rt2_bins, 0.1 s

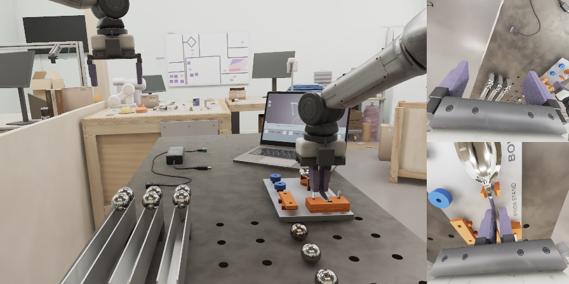R 327 -455 999, 0 0 -100, -24 -97 0, 10. L 542 -34 1242, 0 0 -100, 0 -100 0, 94. Base. Camera -298 -71 1262, 95 -22 -22, -23 -97 -4

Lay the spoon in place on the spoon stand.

0 129 128 126 123 130 126 255 128 128 128 128 128 128 0 128 128 128
